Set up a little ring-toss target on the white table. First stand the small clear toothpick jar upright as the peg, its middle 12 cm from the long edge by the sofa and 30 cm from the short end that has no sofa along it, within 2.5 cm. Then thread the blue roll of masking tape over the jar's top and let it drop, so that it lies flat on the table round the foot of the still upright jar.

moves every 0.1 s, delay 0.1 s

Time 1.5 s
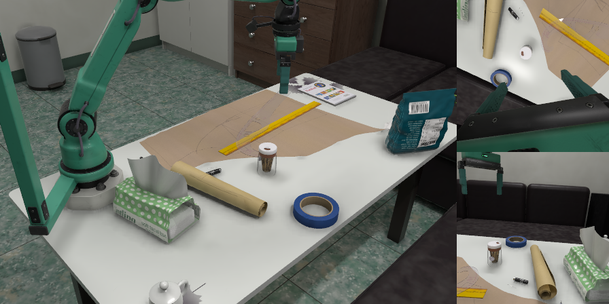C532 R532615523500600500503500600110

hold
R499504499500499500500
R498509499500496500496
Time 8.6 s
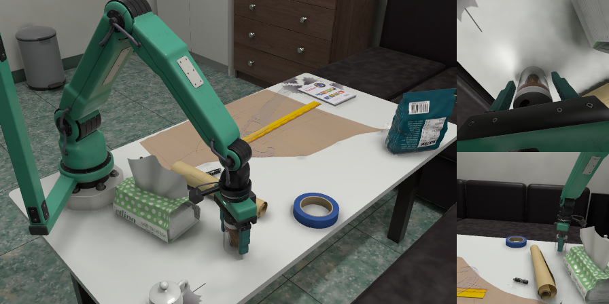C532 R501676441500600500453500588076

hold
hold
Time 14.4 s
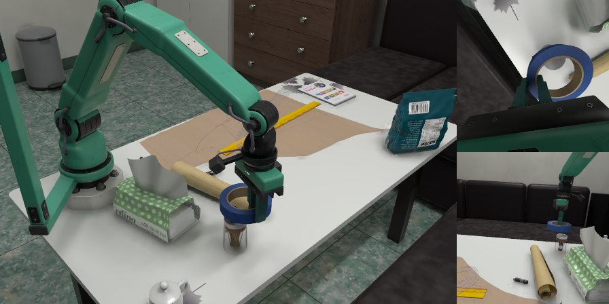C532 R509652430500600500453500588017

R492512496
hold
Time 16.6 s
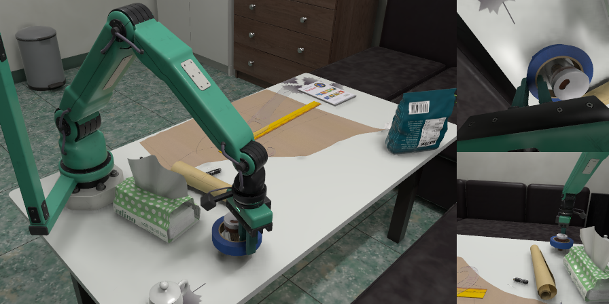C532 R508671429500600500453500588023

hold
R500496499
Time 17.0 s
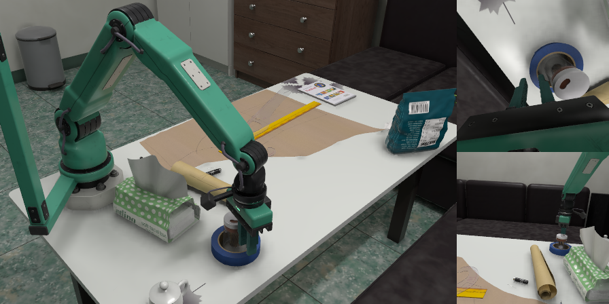C532 R508669429500600500453500588023

R503467495
R503458494500500500518
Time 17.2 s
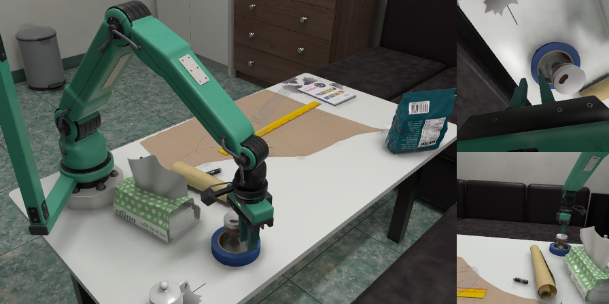C532 R508664428500600500453500588023

R503451495
R502448496500500500540
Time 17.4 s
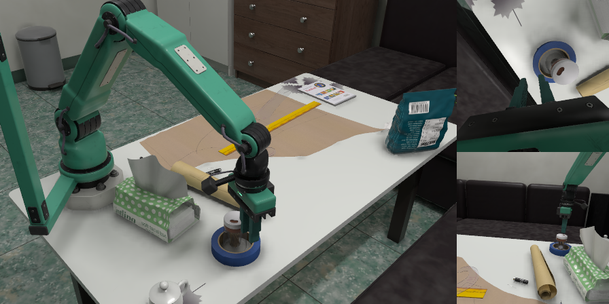C532 R509656427500600500453500588036

R501448498500500500533
R500455499500500500523
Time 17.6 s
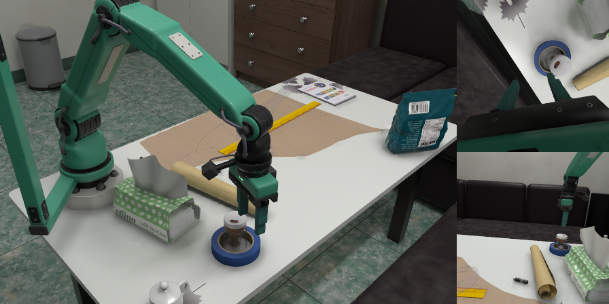C532 R509646426500600500453500588069

R500465500
R500478500
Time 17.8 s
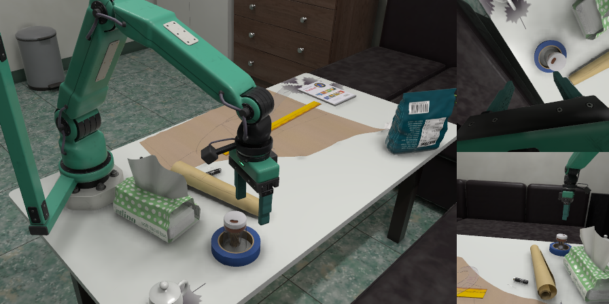C532 R509639426500600500453501588080

R500490500
hold
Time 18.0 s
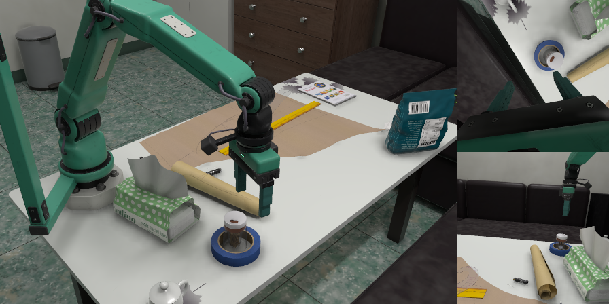C532 R509636426500600500453500588080

hold
hold
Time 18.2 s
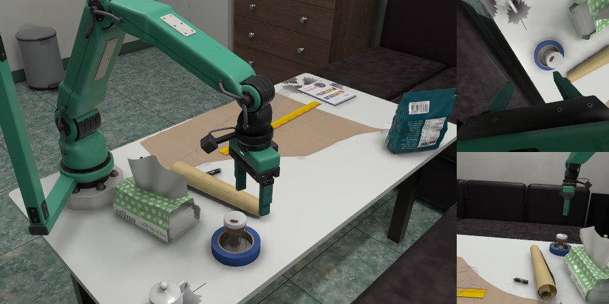C532 R509636426500600500453500588080

hold
R500500500
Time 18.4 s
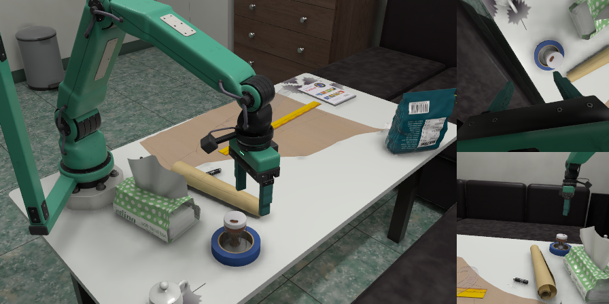C532 R509636426500600500453500588080

hold
hold
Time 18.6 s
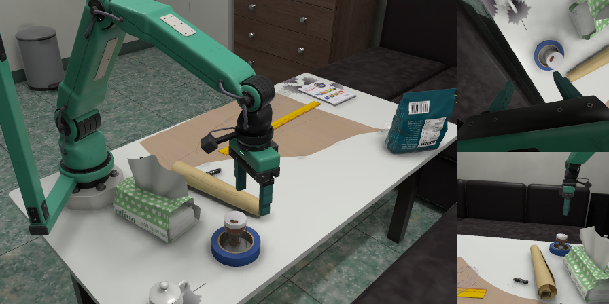C532 R509636426500600500453500588080

hold
hold
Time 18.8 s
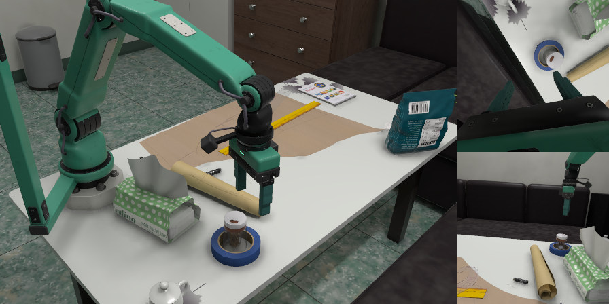C532 R509636426500600500453500588080

done
